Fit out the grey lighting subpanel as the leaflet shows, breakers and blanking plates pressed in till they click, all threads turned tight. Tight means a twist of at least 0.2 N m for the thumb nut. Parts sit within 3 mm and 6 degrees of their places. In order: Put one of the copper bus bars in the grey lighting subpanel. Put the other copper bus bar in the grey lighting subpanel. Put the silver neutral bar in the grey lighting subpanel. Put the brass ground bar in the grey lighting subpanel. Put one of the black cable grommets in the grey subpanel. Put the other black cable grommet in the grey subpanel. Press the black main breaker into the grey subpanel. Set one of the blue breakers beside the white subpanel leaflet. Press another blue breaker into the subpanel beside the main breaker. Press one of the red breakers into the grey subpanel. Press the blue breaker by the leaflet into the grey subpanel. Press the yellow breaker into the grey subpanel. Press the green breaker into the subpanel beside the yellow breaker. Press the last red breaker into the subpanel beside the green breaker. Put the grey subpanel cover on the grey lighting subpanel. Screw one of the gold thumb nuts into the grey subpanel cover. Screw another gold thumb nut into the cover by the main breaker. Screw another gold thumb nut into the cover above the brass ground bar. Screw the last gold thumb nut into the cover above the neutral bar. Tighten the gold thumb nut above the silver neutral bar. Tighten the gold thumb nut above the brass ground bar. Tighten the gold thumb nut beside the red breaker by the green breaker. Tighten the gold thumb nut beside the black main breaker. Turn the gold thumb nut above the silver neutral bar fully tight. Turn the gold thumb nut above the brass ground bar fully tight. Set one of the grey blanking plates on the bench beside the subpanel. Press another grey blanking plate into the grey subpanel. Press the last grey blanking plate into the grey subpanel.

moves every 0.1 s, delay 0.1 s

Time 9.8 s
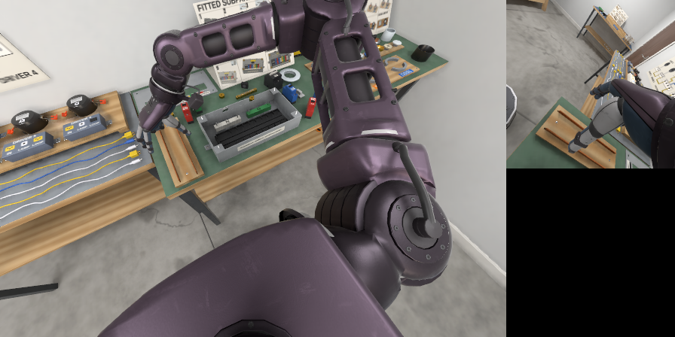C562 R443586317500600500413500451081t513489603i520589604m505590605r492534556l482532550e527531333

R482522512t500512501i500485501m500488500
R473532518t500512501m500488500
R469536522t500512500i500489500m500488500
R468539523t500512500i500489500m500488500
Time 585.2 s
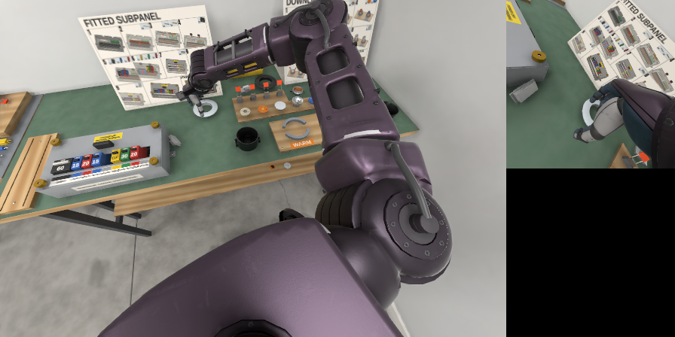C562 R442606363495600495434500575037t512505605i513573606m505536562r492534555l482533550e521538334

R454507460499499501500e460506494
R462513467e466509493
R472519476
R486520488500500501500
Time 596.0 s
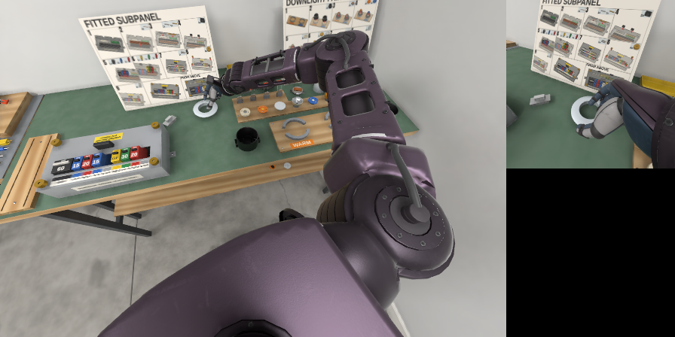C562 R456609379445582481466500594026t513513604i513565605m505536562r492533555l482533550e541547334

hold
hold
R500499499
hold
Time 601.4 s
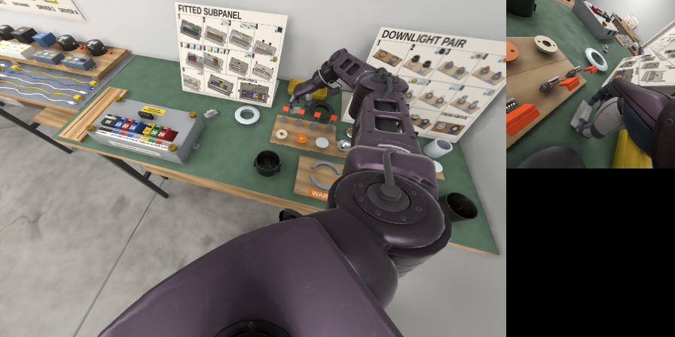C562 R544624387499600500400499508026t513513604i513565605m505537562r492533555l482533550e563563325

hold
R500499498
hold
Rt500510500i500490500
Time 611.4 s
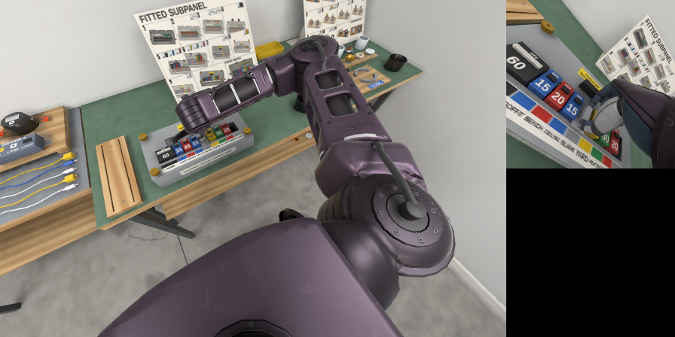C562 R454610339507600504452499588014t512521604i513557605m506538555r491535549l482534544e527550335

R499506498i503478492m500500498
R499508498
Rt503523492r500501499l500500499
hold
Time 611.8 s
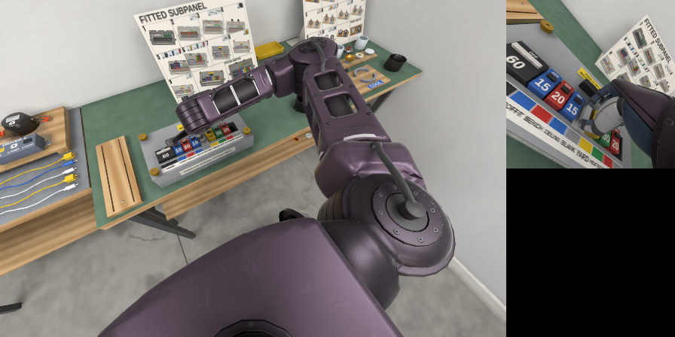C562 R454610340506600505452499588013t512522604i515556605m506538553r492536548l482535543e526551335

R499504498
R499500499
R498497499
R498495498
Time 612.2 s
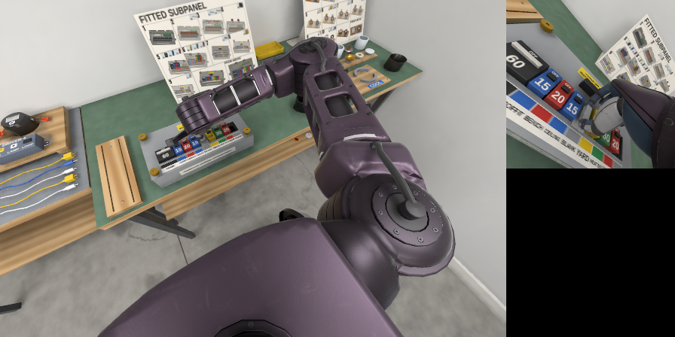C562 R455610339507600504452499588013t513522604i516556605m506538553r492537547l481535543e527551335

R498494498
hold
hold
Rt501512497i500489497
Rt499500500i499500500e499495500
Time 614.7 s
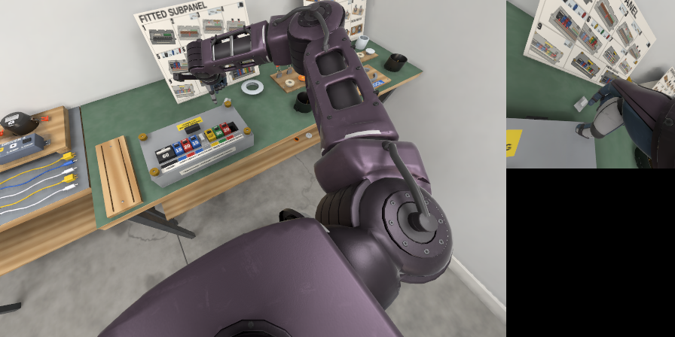C562 R465603386502600499508500600026t513513605i513565606m506537562r492534555l482533550e522540334

R510515545501516502500
R506526526501510501500
R503531510
R501526501
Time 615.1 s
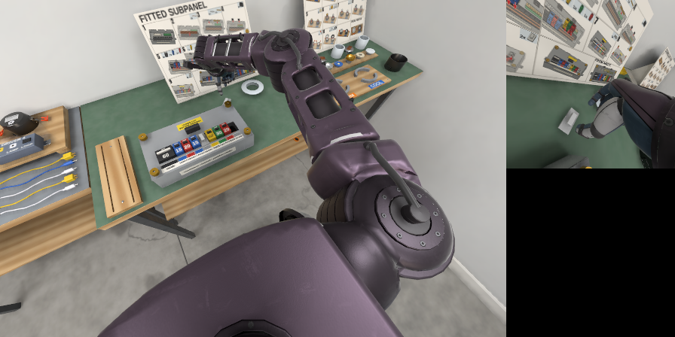C562 R469612399500600499524501597026t513513605i513565606m506537562r492534555l482533550e514550333

R500515499
R499506498501500500500
hold
hold
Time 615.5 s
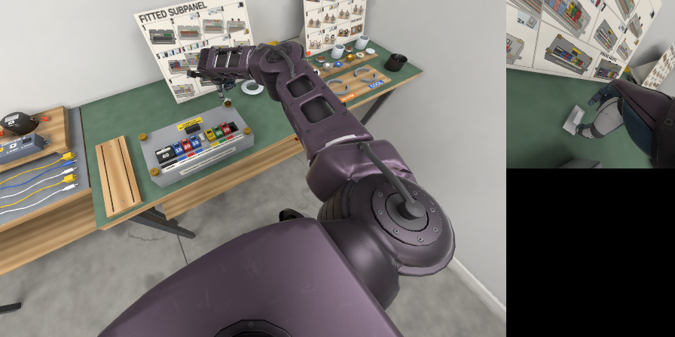C562 R469616399500600500524500597026t513513605i513565606m506537562r492534555l482533550e513552333

R500499499
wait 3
R500509499
R500518499
R500521499
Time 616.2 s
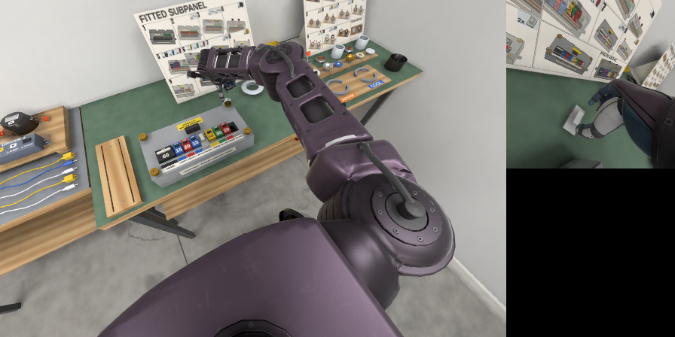C562 R469618399500600500524500597026t513513605i513565606m506537562r492534555l482533550e512555333

R499515499
R499508499
hold
hold
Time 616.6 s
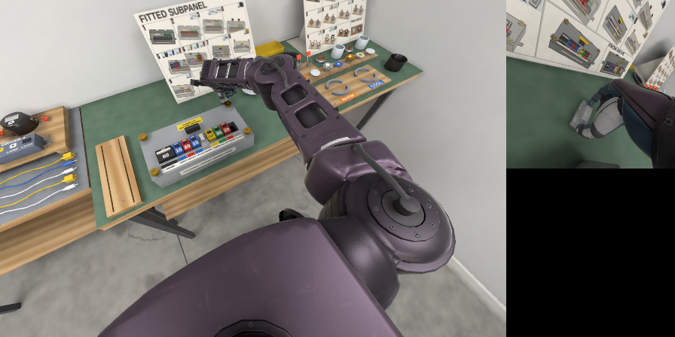C562 R469624399500600500524500597026t513513605i513565606m506537562r492534555l482533550e510558332

R500499498
hold
hold
Rt500511500i500495500
hold
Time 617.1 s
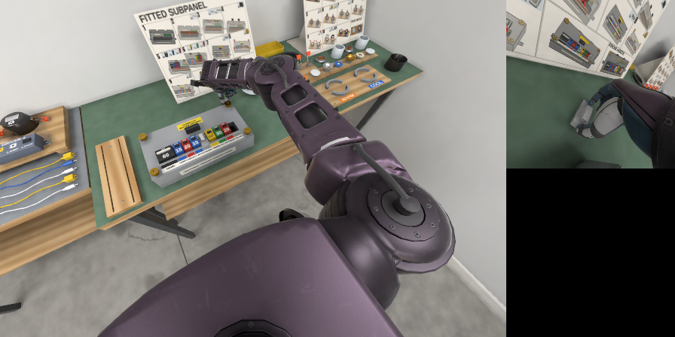C562 R469624399500600500524500597026t513513605i513565606m506537562r492534555l482533550e511558332

Rt500505500i500494500
Rt500504500i500494500
Rt500500499i500498500
Rt500506499i500495499m500500499r500500499l500500499
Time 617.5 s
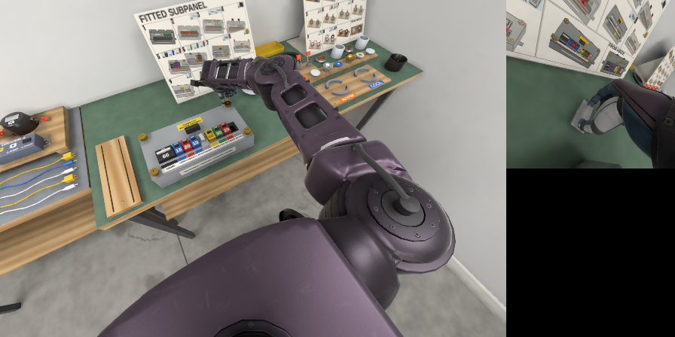C562 R469624399500600500524500597015t513521605i513559606m506537562r492534555l482533550e511558332

Rt500507498i500494498m500500497r500500497l500500498
Rt500508498i500492498
Rm500500497l501500498
Rm500500497r500500498l501500498
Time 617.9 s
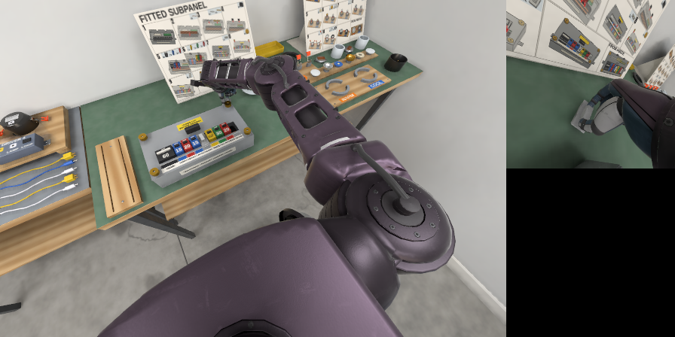C562 R469624399500600500524500597013t513522604i512559605m506537559r492534553l482533548e511558332

R500493499r500500498
R500483499m500500497r500500498l500500498
R500469499
R500456498e508472505
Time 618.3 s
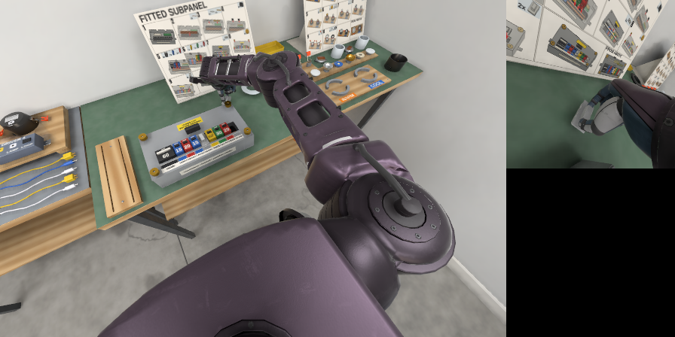C562 R469618399500600500524500597013t513522604i512558605m506537556r492533551l482533546e513554333

R500448493500498500500
R503446484500494500500t500507499r500501499l500501499
R507460469500487500500
R511480454500479499500
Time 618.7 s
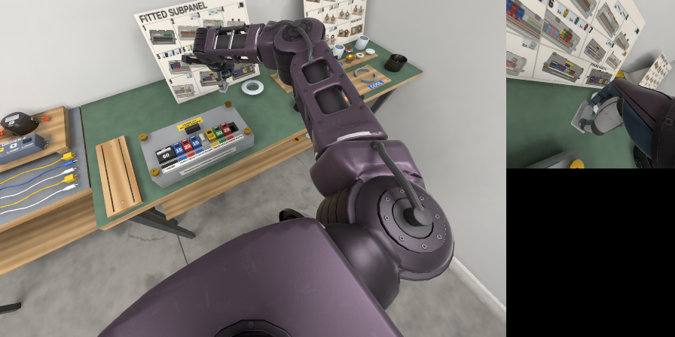C562 R470599394500600501516499599013t512522604i512558605m506537555r492534550l482533545e524541334

R513498443499474499500e554487498
R513507438499472500500r499501499l500501499e552493495
R513509438499472500500e547499493
R513510439499472500500e544502491
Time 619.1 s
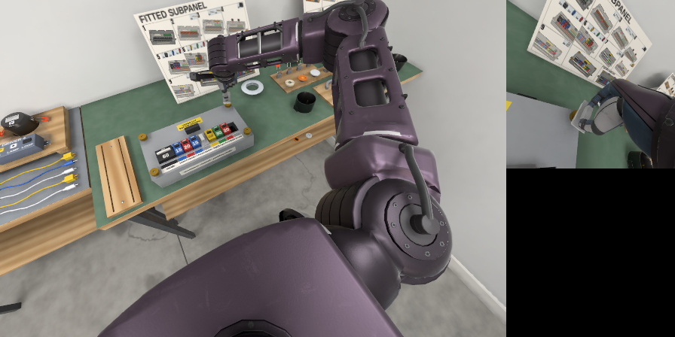C562 R475600371500600501479499598013t512522604i512558605m506537555r491535549l482534544e544537333

R511509446499475500500
R509507456499480500500
R505504471499487500500
R502503486499493500500
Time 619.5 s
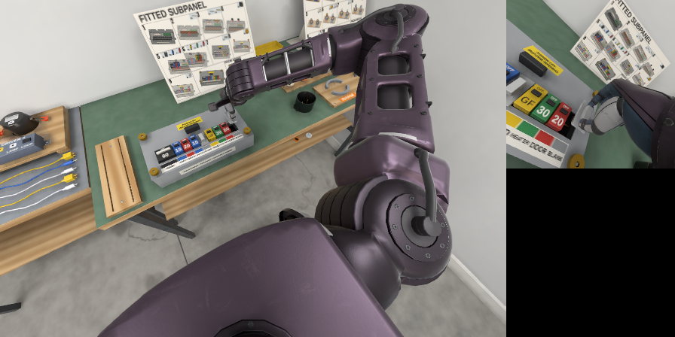C562 R479602353500600501453499588013t512522604i512558605m506537555r491535549l482535544e555538330

hold
hold
R499500499499500500500
hold
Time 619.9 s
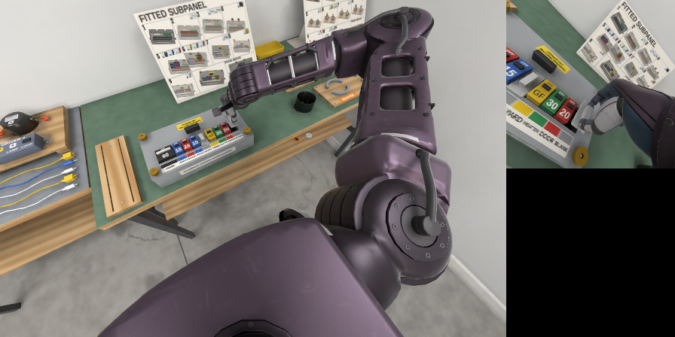C562 R479602353500600500451500587013t512522604i512558605m506537555r491535549l482535544e556539330

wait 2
R500499499
hold
R500503499501501499500
R500507499501501498500
R499511499
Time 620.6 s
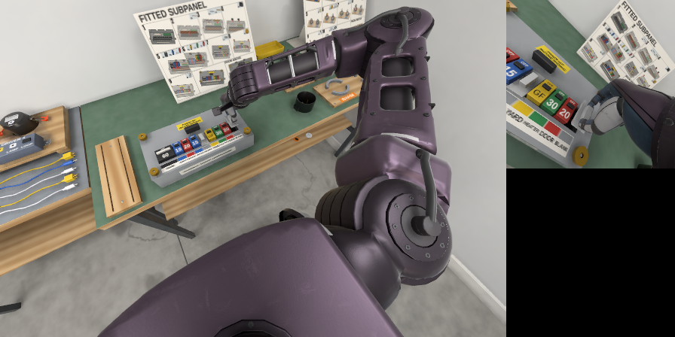C562 R479603353500600500452500588013t512522604i512558605m506537555r491535549l482535544e555539330

R499512499
R500512499
R500510499
hold
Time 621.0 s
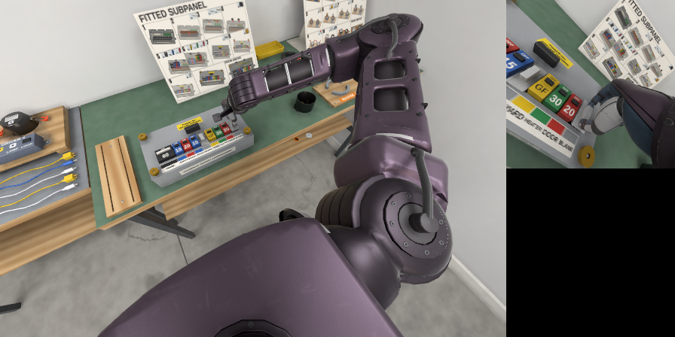C562 R479608353502600500452500588013t512522604i512558605m506537555r491535549l482535544e554542330

hold
hold
hold
hold
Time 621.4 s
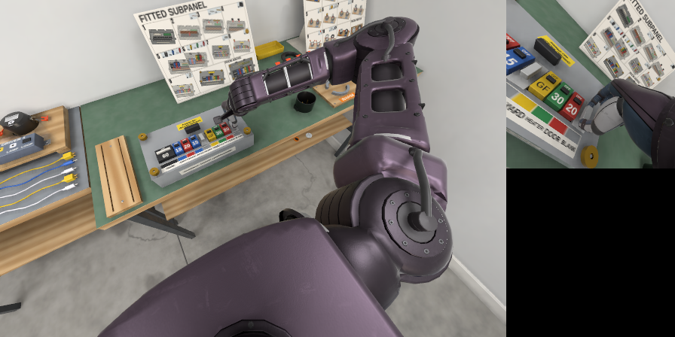C562 R479609353501600501452500588013t512522605i512558605m506537555r491535549l482535544e554542331

hold
hold
R500500499
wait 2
R500502500t500513497i503488497l500500501
R500504500t501521493i504480494
R499505499t501524491i503477492m500501499r500501499l500500499
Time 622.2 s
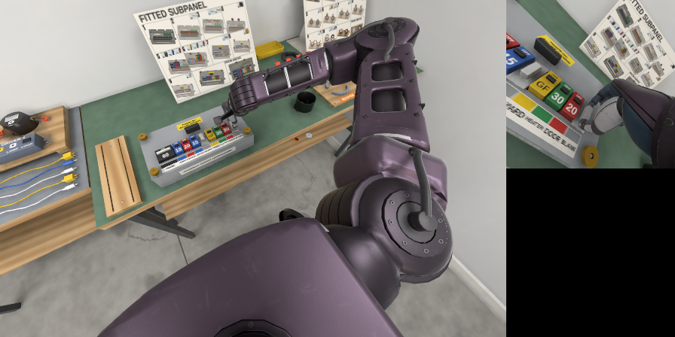C562 R479609353501600501452500588013t512522605i513558605m506537555r491535549l482535544e554542331

R499506499t501525491m500501498
R500508499i503477492
R500509500t503524492r500500499
R500510500
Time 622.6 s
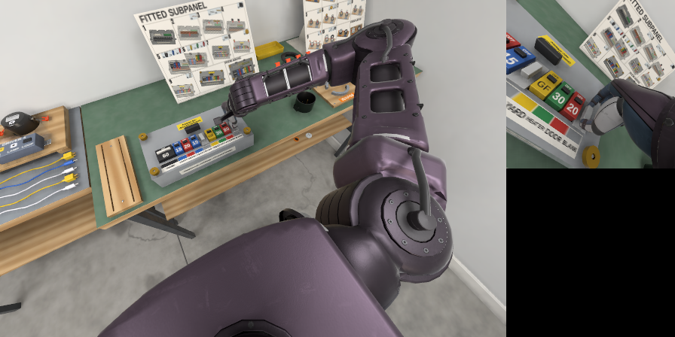C562 R479610353501600501452499588012t511523604i513558605m506538554r491536548l481535543e554543331

R500508500
R499505500
R499501500
R499498499e498495500
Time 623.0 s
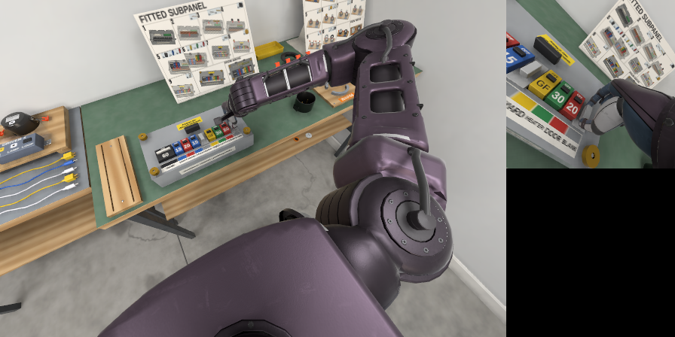C562 R479610353501600501452500588012t513523604i515557605m506538553r491536547l481535543e554543331

R499496499
R499496499
hold
hold
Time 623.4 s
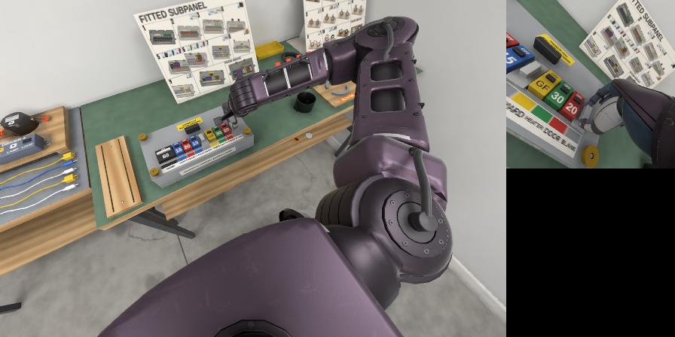C562 R479610353502600500452500588013t513522605i515557605m506538553r491536547l481535543e554542330

Rt501512497i500489497
Rt500501500i499500500
Rt500498500i500502500
Rt500496500i501504500
Rt500492499i501508500m500499502r500500501l500500501
Rt500492499i499507500m500499505r500499504l500499503
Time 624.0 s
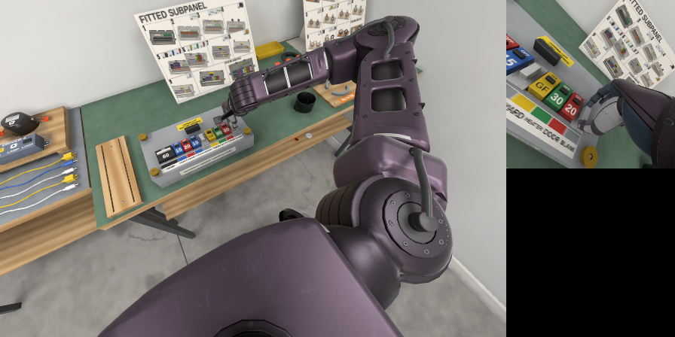C562 R479609353501600501452500588020t513518605i515562606m506538554r491536547l481535543e554542331

Rt500495500i498503500r500499503
Rt500499500m500500505r500499505l501499504
Rm499500504r500499504
Rm499500504r500499504l500500502
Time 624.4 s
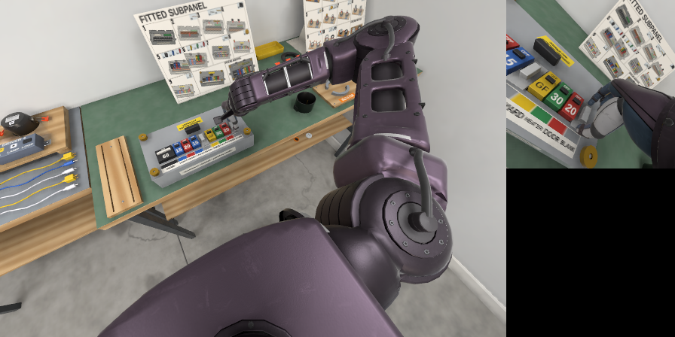C562 R479609353501600501452500588025t513513604i513565606m506537560r491534553l482533547e554542331

R499494499l500500501
R499483499m500500501l500500501
R500469499r500500501
R500458499l501500501
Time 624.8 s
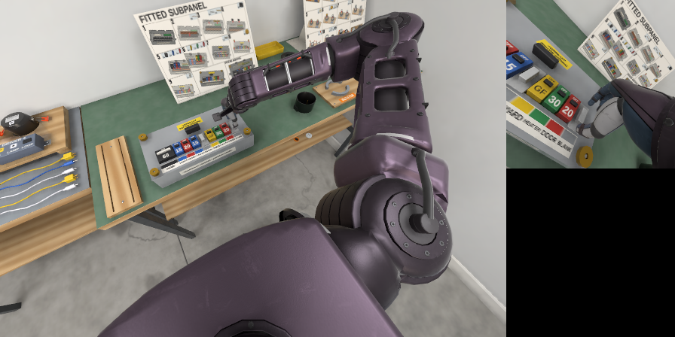C562 R479603353501600501452500588025t513513604i513565606m505537562r491534555l482533549e555539330

R499454499
R499459498e503480495
R499472498l500500501e502484496
R499487499
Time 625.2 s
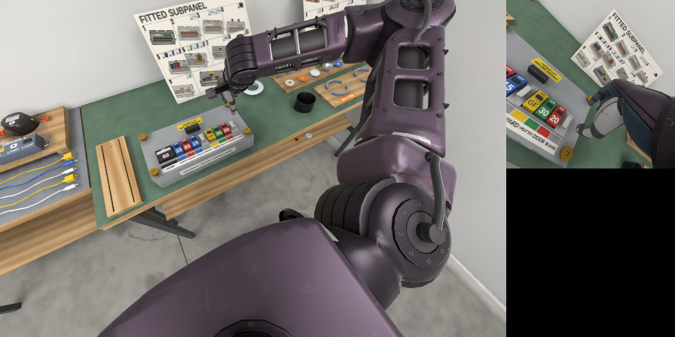C562 R479587353501600501452500588025t513513604i513565606m505537562r491534556l482533549e557531328

hold
hold
hold
hold
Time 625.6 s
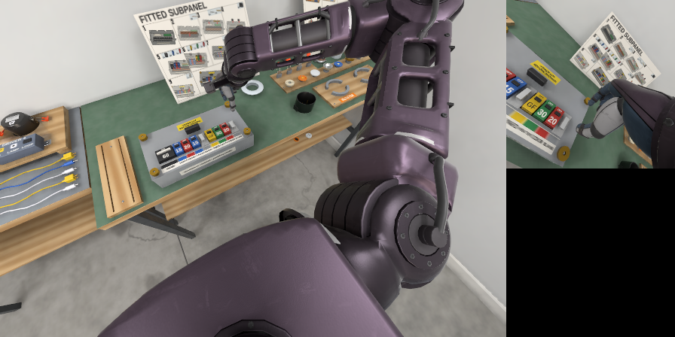C562 R479587353501600501452500588025t513513604i513565606m505537562r491534556l482533550e557531328

hold
R500499499
hold
hold
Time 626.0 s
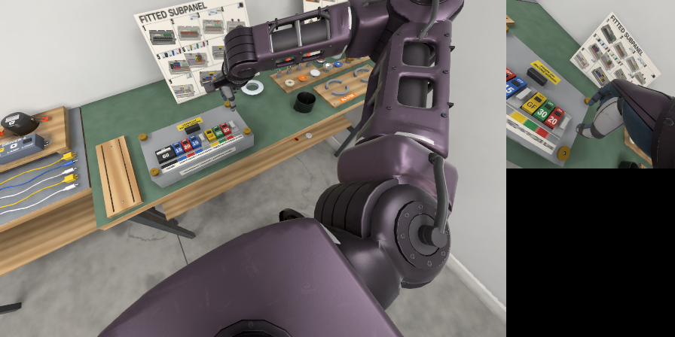C562 R479586353501600501452500588025t513513604i513565606m505537562r491534556l482533550e557531328

hold
hold
hold
hold
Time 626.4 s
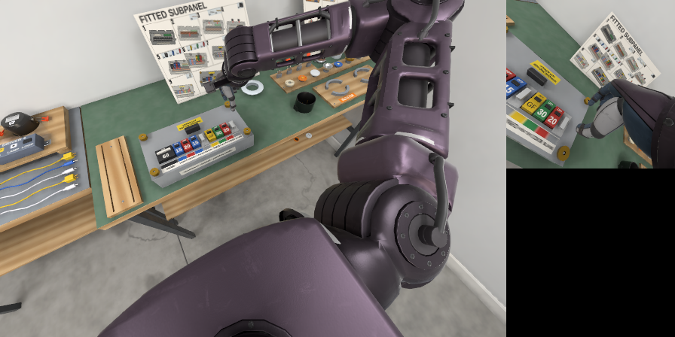C562 R479586353501600501452500588025t513513604i513565606m505537562r491534556l482533550e557531328

done
